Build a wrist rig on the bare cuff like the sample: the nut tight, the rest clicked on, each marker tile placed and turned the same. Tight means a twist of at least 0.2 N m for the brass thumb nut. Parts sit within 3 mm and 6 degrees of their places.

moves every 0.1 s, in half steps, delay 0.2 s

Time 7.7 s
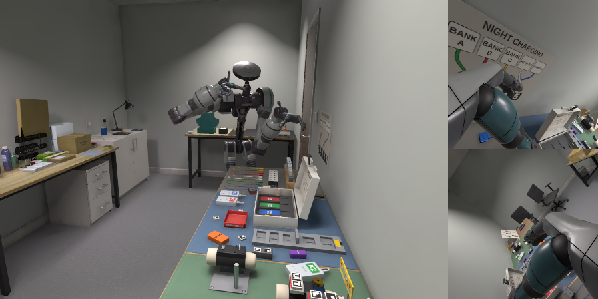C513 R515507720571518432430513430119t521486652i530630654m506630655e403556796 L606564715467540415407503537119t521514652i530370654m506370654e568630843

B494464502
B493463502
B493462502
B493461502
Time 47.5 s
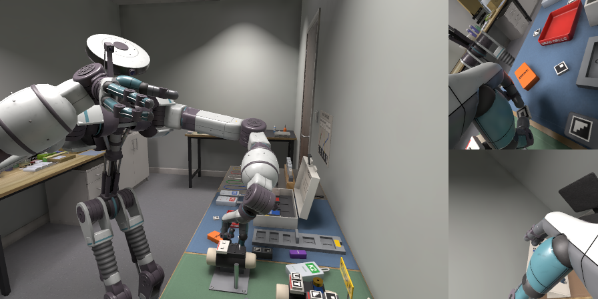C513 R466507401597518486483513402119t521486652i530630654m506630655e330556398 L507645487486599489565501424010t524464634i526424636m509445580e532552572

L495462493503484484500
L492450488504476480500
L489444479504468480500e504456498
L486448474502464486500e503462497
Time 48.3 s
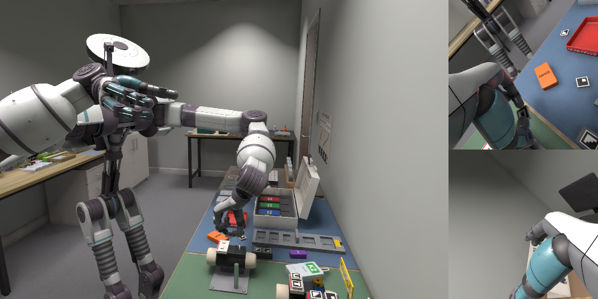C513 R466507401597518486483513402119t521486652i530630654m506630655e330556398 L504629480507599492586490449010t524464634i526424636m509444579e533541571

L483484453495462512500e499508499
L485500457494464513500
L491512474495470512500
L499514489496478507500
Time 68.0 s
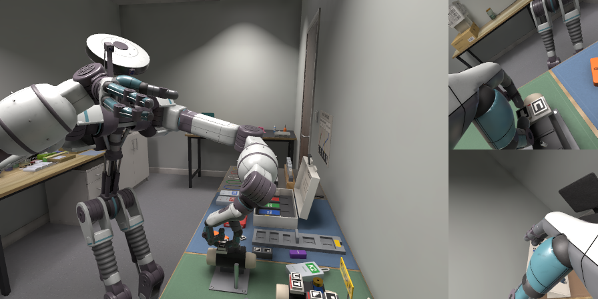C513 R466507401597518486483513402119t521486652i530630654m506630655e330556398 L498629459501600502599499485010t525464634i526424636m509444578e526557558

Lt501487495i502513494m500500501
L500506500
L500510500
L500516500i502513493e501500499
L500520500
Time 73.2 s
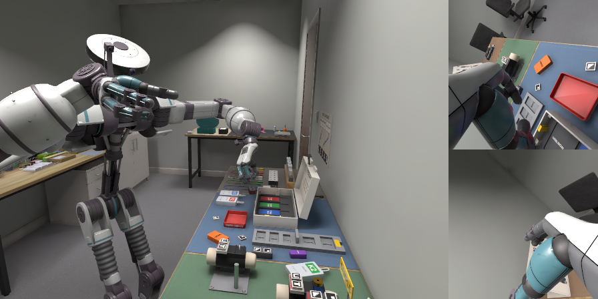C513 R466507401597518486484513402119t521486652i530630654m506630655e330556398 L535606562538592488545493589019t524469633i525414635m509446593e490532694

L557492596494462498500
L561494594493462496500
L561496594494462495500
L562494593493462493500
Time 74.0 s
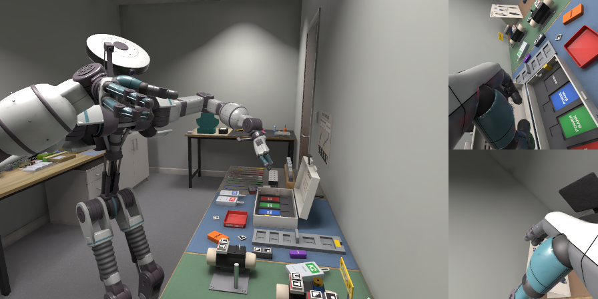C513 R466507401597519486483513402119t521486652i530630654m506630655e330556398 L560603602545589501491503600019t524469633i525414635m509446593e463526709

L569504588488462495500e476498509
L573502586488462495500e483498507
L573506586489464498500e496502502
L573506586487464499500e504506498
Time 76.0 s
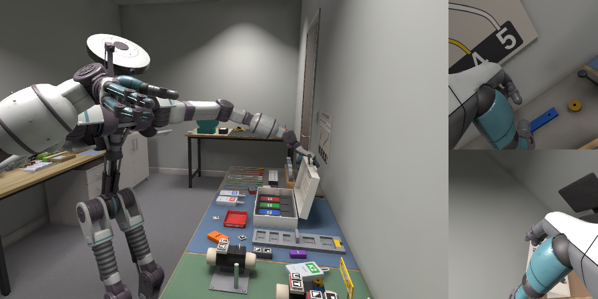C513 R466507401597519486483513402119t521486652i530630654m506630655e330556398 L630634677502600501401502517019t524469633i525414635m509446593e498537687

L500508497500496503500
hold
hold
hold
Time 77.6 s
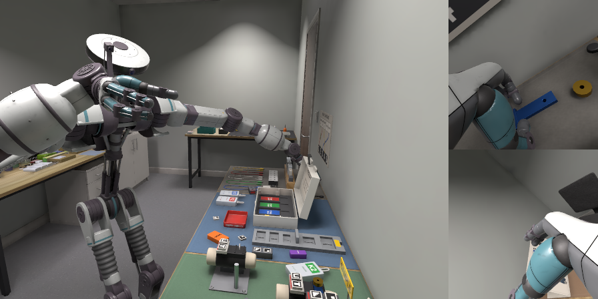C513 R466507401597518486483513402119t521486652i530630654m506630655e330556398 L634654680500600500401500516019t524470633i525414635m509446593e508550674

Lt500498500i500502500
Lt500495500i501505500
hold
Li501505500
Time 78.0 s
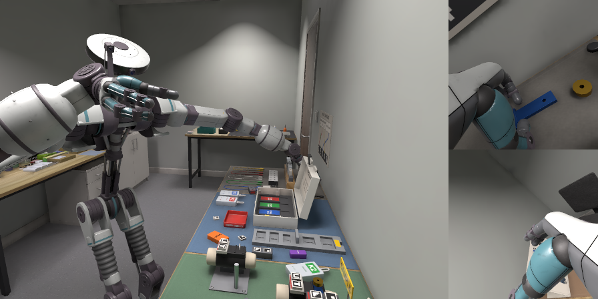C513 R466507401597518486483513402119t521486652i530630654m506630655e330556398 L634654680500600501401500516014t524467633i526418635m509446593e508549674

Li500505500
Lt500499500i500505500
Lt500498500i500505500
Lt500497500i501505500
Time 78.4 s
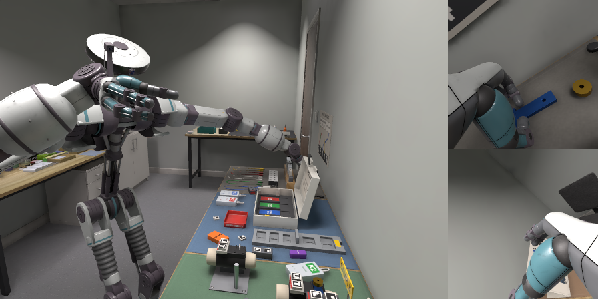C513 R466507401597518486483513402119t521486652i530630654m506630655e330556398 L634654680500600501401500516009t524464633i526423635m509446593e508549674

Lt500496500i501505500
Lt500500499i500501499
Lt500498498i500503498m500500498
Lm500500496
L500500500t501496499i501504499
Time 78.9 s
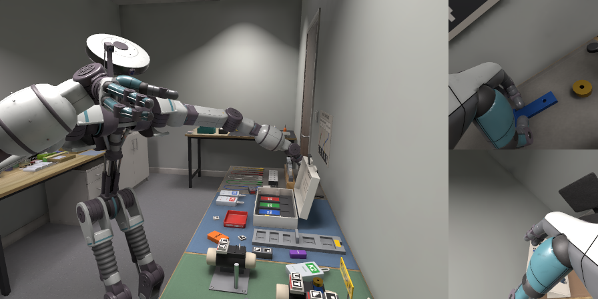C513 R466507401597518486483513402119t521486652i530630654m506630655e330556398 L634654680500600501401500516007t524463633i527426635m509446593e508549674

L500494500t501495499m500500496
L500488500t501494498i501505498m500500496
L500480500t501493498i501506497m500500496
L500472500i501507497m500500496e498478509
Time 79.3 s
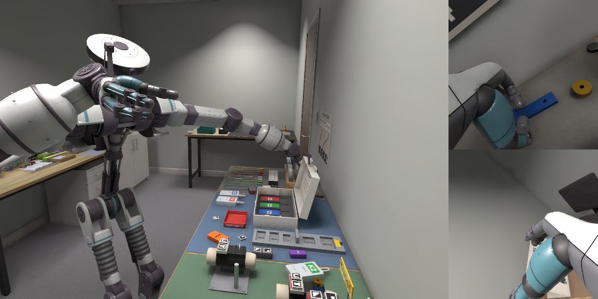C513 R466507401597518486483513402119t521486652i530630654m506630655e330556398 L634653680500600501401500516006t524463633i527426636m509446588e508549675

L500464500
L500456500t500492497i501508497m500500496
L500450500
L500442500
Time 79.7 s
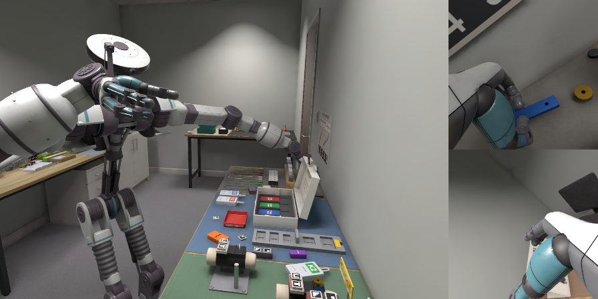C513 R466507401597518486483513402119t521486652i530630654m506630655e330556398 L634647680500600501401500516006t524463634i527427636m509446583e506544677

L499440499i501508496m500499498
L500440500
L500440500
L501444499
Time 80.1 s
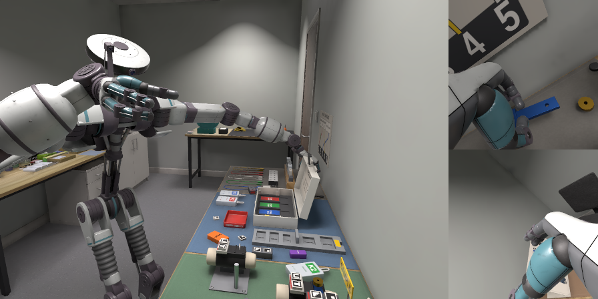C513 R466507401597518486483513402119t521486652i530630654m506630655e330556398 L634636680500600501401500515006t524463634i527427636m509445580e503540682

L500464500
hold
hold
L501500501
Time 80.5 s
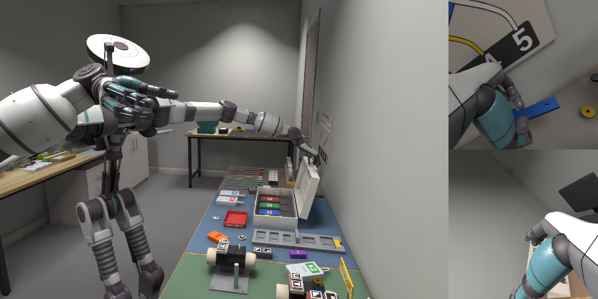C513 R466507401597518486483513402119t521486652i530630654m506630655e330556398 L634626680500600501401500515007t524463634i527427636m509445579e501538684

L500498500
L488488492500504497500
L473480482502510494500
L447472464506518487500
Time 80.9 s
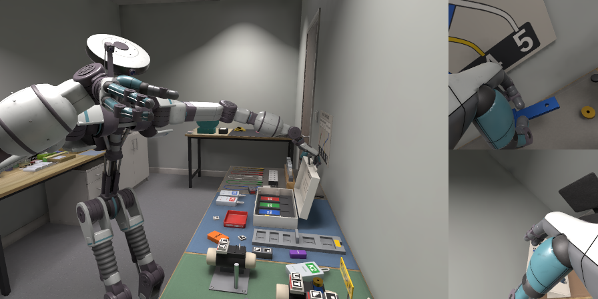C513 R466507401597518486483513402119t521486652i530630654m506630655e330556398 L634626680500600501401500516007t524463634i527427636m509445579e500537685

L423474442509526481500
L406476431510532477500e404478572
L403482422510534480500e410482559
L406488419510534480500e419488549
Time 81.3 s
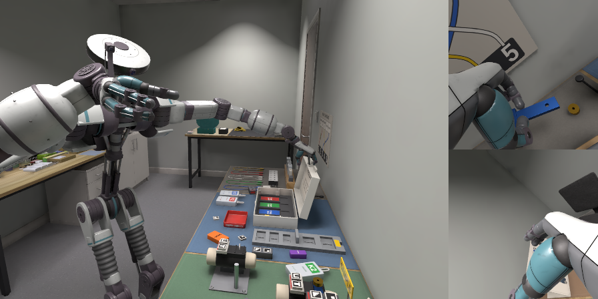C513 R466507401597518486483513402119t521486652i530630654m506630655e330556398 L623621672511599506405509530007t523463634i527427636m509445579e484532698

L408492416510534482500
L410492415512534484500
L410494415512534487500t502491497m500499499
L411496413512536487500e452496521
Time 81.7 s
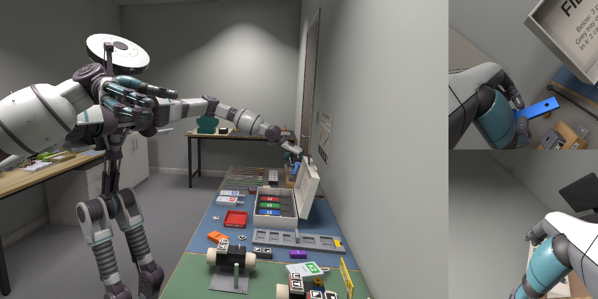C513 R466507401597518486483513402119t521486652i530630654m506630655e330556398 L604618655527596510417519553007t523463634i527427636m509445579e469529707

L414498413511536488500
L417498410512538489500
L419498410512538492500
L421500409512538492500e493484502
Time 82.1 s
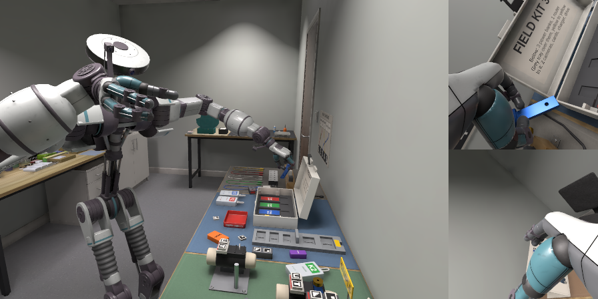C513 R466507401597518486483513402119t521486652i530630654m506630655e330556398 L587617638540591510435521573007t524463634i527427636m509444578e460529710

L422500407512540495500e501486499
L426500405511540499500
L429500405510540504500
L430500404510540506500e536476484
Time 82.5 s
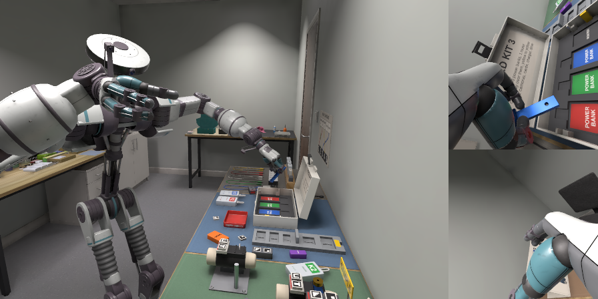C513 R466507401597518486483513402119t521486652i530630654m506630655e330556398 L571616619547588507458515590007t524463634i527427636m509444578e460526710

L432500402509540508500e540490482
L434500402509540508500e545504479
L436500401509540508500
L437504399509540508500
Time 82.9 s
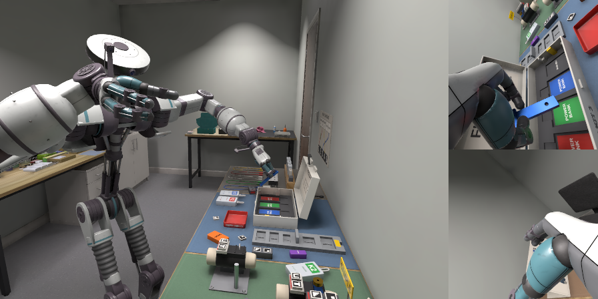C513 R466507401597518486483513402119t521486652i530630654m506630655e331556398 L556616600546589500485508599007t524463634i527427636m509444578e467523707

L441500397507540507500
L443502396506540505500
L444500397507540504500
L445500396506540502500
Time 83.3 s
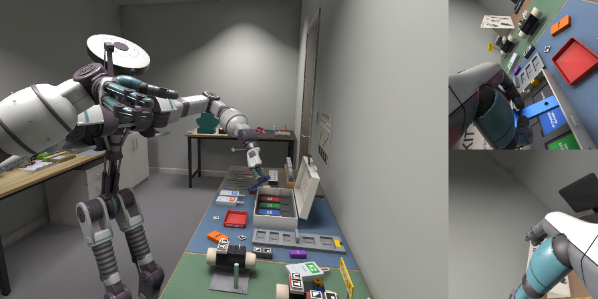C513 R466507401597518486483513402119t521486652i530630654m506630655e331556398 L543616579542591494513501599007t524463634i527427636m509444578e479527701

L448500395506540502500
L452502394506540500500
L452504394506540500500
L457502392506540500500e584540414
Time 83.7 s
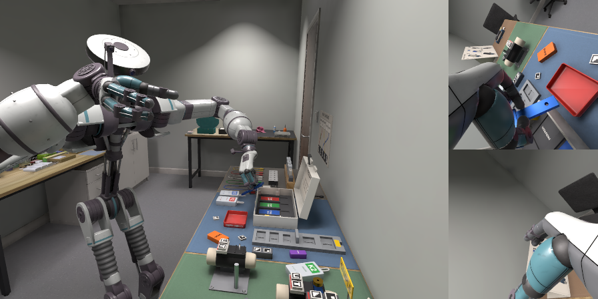C513 R466507401597518486483513402119t521486652i530630654m506630655e331556398 L532616557538592486540497591007t524463634i527427636m509444578e495536689

L459502392506540500500e585536401
L462500389507540501500e585534388
L461506390509538502500
L466502387510538501500
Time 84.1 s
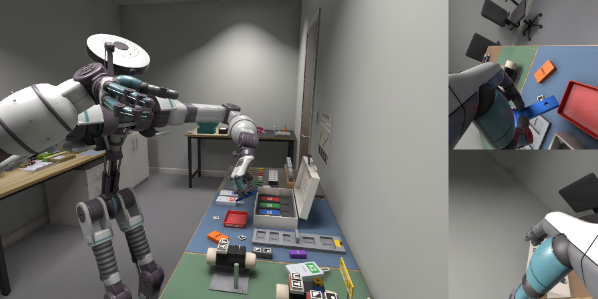C513 R466507401597518486483513402119t521486652i530630654m506630655e331556398 L523616534534592480565493576007t524463634i527427636m509444578e513544669

L470502386511538502500
L472502384514538505500e566524344
L474504384517536505500e557516336
L479504382517534505500e545514329
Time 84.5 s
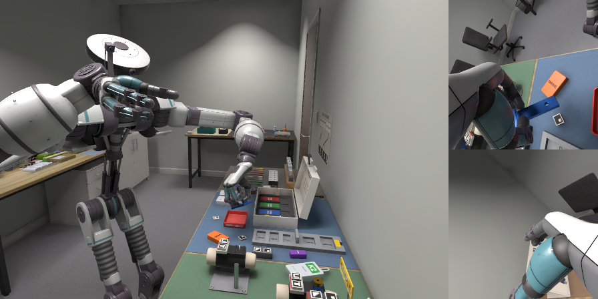C513 R466507401597519486483513402119t521486652i530630654m506630655e331556398 L516617511526594479583489554007t524463634i527427636m509444578e527551640

L481506382519534506500e532514325
L486506380522534509500e519510319
L488506380522532509500e504506314
L494508380522530509500e489502314
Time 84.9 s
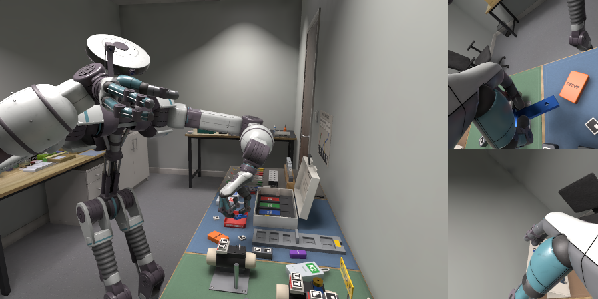C513 R466507401597519485483513402119t521486652i530630654m506630655e331556398 L511619487517598486595487529007t524463634i527427636m509444578e534554604

L497510383525528508500e474502315
L500512391525526508500e460502318
L502516401525526508500e448502326
L505514425520522507500e447500360
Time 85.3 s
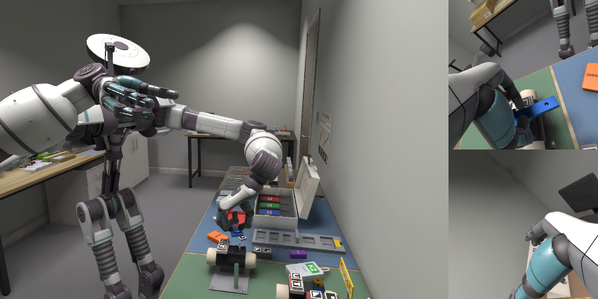C513 R466507401597519485483513402119t521486652i530630654m506630655e331556398 L509620463508600500600492506007t524463634i527427636m509444578e530555566

L506514451514518505500
L506510478510510501500
hold
hold
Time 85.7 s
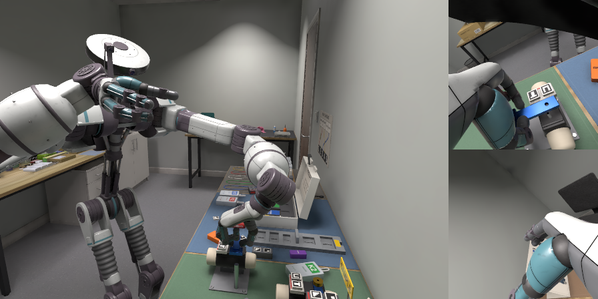C513 R466507400597518486483513402119t521486652i530630654m506630655e331556398 L510623449502599512600499490007t524463634i527427636m509444578e520555543

hold
hold
hold
L501504501497500500500
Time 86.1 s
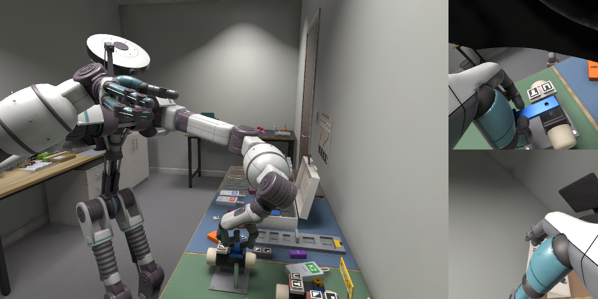C513 R466507401597518486483513402119t521486652i530630654m506630655e330556398 L510623450503599514599498490007t524463634i527427636m509444578e520555543

L503508500496500502500
L504508501497502503500
L503506500497502503500
L503508500
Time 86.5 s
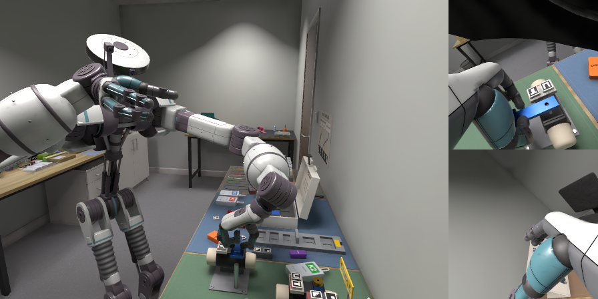C513 R466507401597518486483513402119t521486652i530630654m506630655e330556398 L510624449502599512599499490007t524463634i527427636m509444578e520556543

L500510500
L500512500
L500514500
L500518500
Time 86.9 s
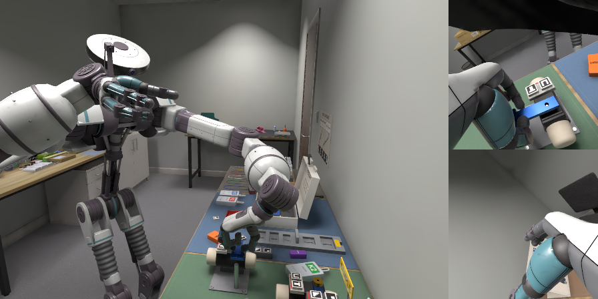C513 R466507401597518486483513402119t521486652i530630654m506630655e330556398 L510626449501599511599500489007t524463634i527427636m509444578e520557543

L503518500
L503514500
L500510500
hold
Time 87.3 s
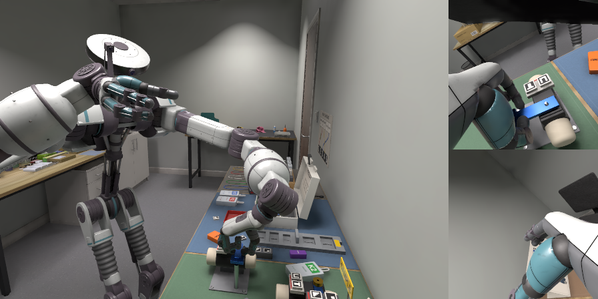C513 R466507401597518486483513402119t521486652i530630654m506630655e330556398 L511630449501599511599500489007t524463634i527427636m509444578e519559543

L497504500
hold
L497504500
hold
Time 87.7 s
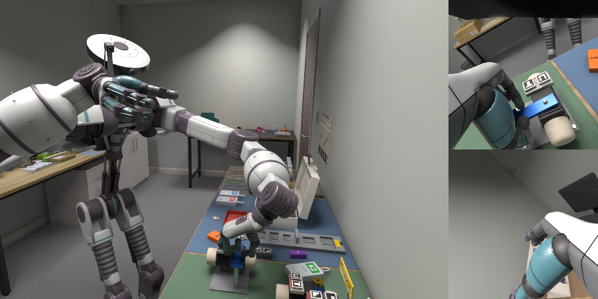C513 R466507401597518486483513402119t521486652i530630654m506630655e330556398 L510631449502599511599500489007t524463634i527427636m509444578e519560543

hold
L501502501
hold
hold
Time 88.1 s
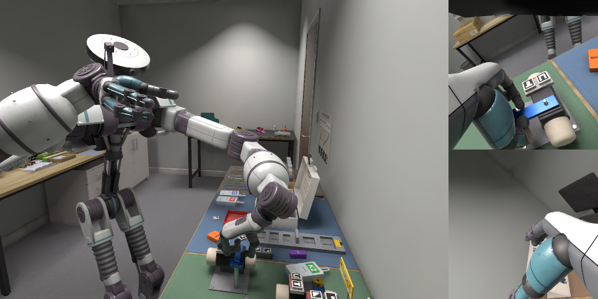C513 R466507401597518486483513402119t521486652i530630654m506630655e330556398 L510631449502599511599500489007t524463634i527427636m509444578e519560543

Lt501496498i501504498
Lt500500501i500501500
Lt500501500i500499500
hold
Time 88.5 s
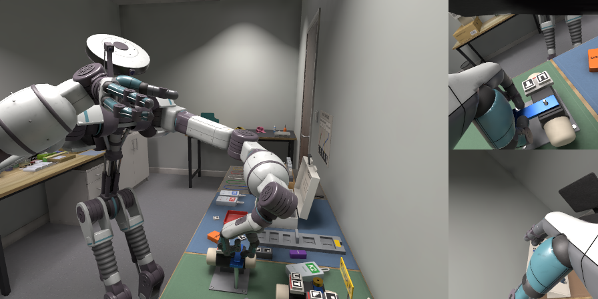C513 R466507401597518486483513402119t521486652i530630654m506630655e330556398 L510631449502599511599500489007t524463634i527427636m509444578e519560543

Lt500502500i500498500
Lt500502500i500498500
Lt500505500i499494500m500500502
Lt500506500i499491499m500501507
Lt500503499i499493499m500502509
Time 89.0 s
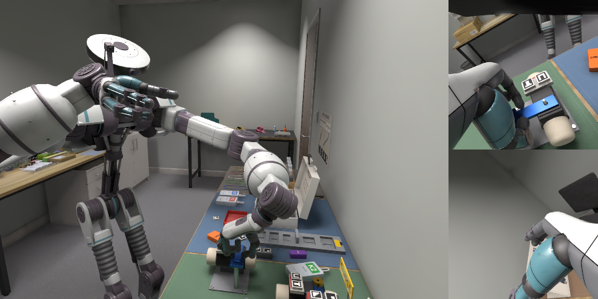C513 R466507401597518486483513402119t521486652i530630654m506630655e330556398 L511631450502599511599500489012t524466634i526423636m509444579e519560543

Lt500499499m500501509
L500496500m500500507
L500490500
L500480500i500501500m500500503e506482502
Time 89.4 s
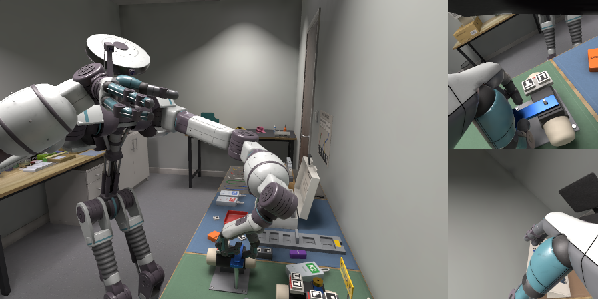C513 R466507401597518486483513402119t521486652i530630654m506630655e330556398 L510631449502599511599500489016t524468633i525416635m509446590e519560543

L501468501
L506446511494494498500t500504500i499496500
L510422525485486492500
L520404544480480490500e555452610
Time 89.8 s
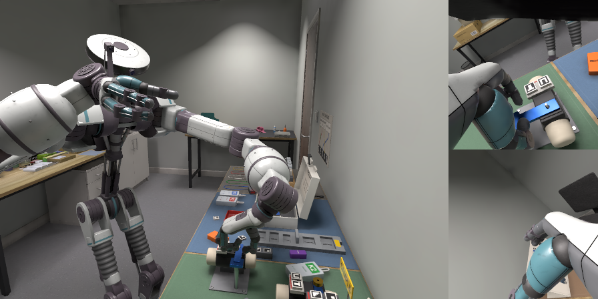C513 R466507401597518486483513402119t521486652i530630654m506630655e330556398 L511625450502599510600499490017t524468633i525416636m509446593e521556546

L529402561475476489500e555452631
L536410574475474489500e549460644
L539420583475474489500e538470651
L544428587477474490500e525472653
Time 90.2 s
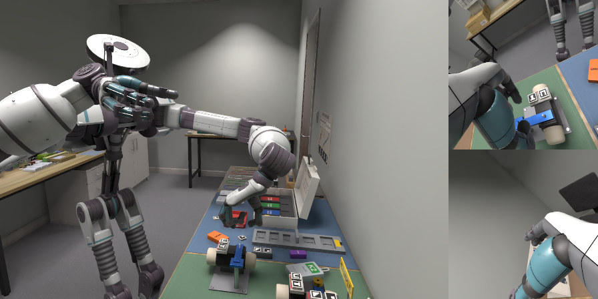C513 R466507401597518486484513402119t521486652i530630654m506630655e330556398 L517606460511599495599489507022t524471633i525412636m509446593e532547571

L548436591477474490500e515476652
L550444595478474491500e505482651
L550450598480474490500e495486648
L550450598480474490500e486482643
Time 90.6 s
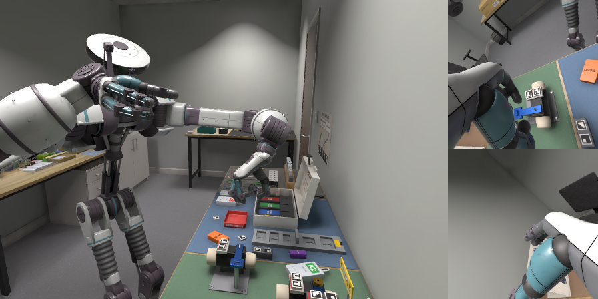C513 R466507401597518486484513402119t521486652i530630654m506630655e330556398 L526592478522596482595484528022t524471633i525412636m509446593e536542602

L550456598483472493500e477484637
L551464599484472494500e470488631
L553464597487472494500e464486625
L554470599488472495500e459488619
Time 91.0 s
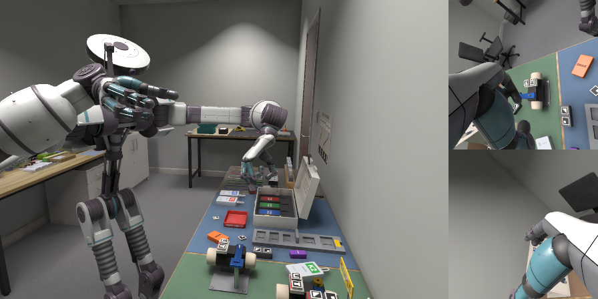C513 R466507401597518486484513402119t521486652i530630654m506630655e330556398 L538582498532591475586483548022t524471633i525412636m509446593e532538631

L554472599491470495500e456488610
L554472599493470496500e452488602
L554474599493470499500e450488592
L554478599494470500500e450490584
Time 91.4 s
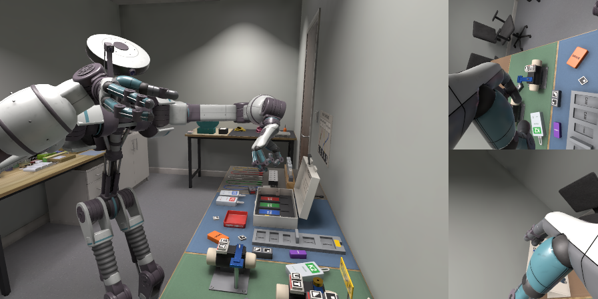C513 R466507401597518486484513402119t521486652i530630654m506630655e330556398 L549576519541588476573484567022t524471633i525412636m509446593e523536654

L556480600496470502500e448490580
L557482599496470502500e448490574
L559484600496470502500e448490568
L557488601496470502500
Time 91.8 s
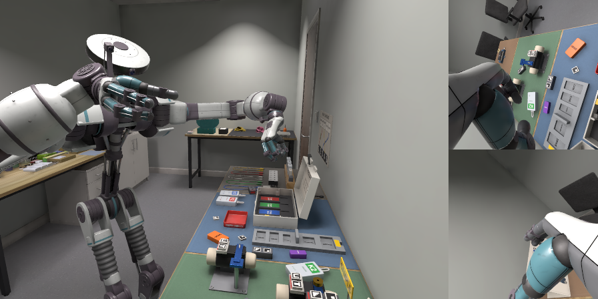C513 R466507401597518486484513402119t521486652i530630654m506630655e330556398 L561572540545587481557488581022t524471633i525412636m509446593e512533671

L557490601494470500500
L557492601494468500500
L557496601496468499500
L557498599496470499500
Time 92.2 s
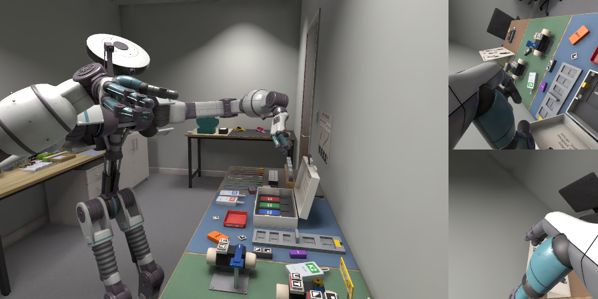C513 R466507401597518486483513402119t521486652i530630654m506630655e330556398 L573570561547587488538492592022t524471633i525412636m509446593e501532684

L557500599496470499500
L559502600493470499500
L557506601493470499500
L557510601493470499500
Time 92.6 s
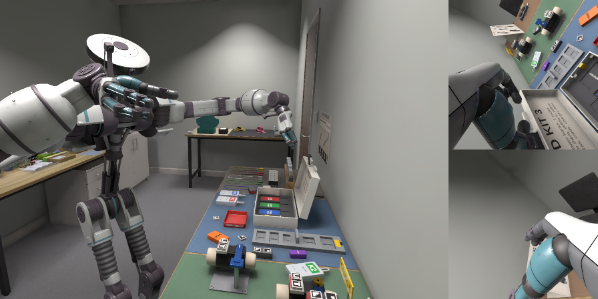C513 R466507401597518486483513402119t521486652i530630654m506630655e330556398 L585569582549587495517496598022t524471633i525412636m509446593e491530692

L557514601493470499500e465500528
L559518600493470502500
L559522600495470503500
L558530597495470506500
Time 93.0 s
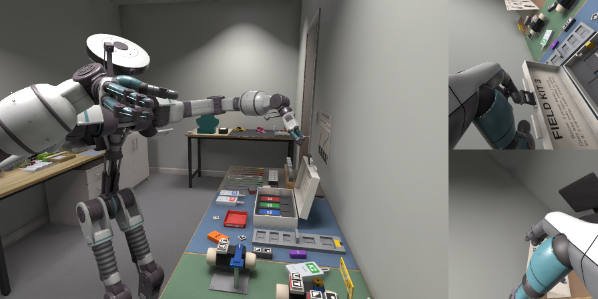C513 R466507401597518486483513402119t521486652i530630654m506630655e330556398 L597572603549587501496502600022t524471633i525412636m509446593e484529698

L557534596492470509500
L555540594492470512500
L557548593492472512500
L554558587492472515500
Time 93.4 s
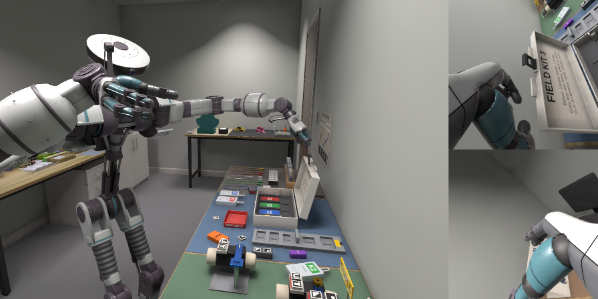C513 R466507401597518486483513402119t521486652i530630654m506630655e330556398 L609579624542591506474506596022t524471633i525412636m509446593e483529698

L552566583491472516500
L547578576491472519500
L544588568491472519500
L539596556491472519500
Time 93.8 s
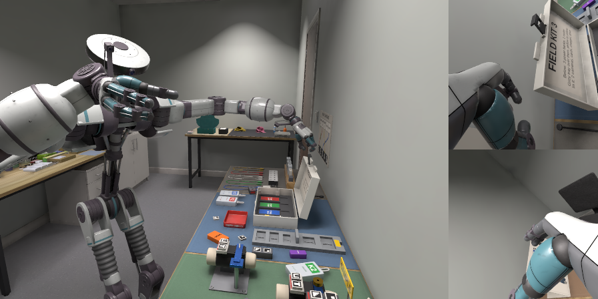C513 R466507401597518486483513402119t521486652i530630654m506630655e330556398 L619593641529595506455508589022t524471633i525412636m509446593e488531695

L533604545490472520500
L525606532491472522500
L516604522493474523500
L510586509493476520500
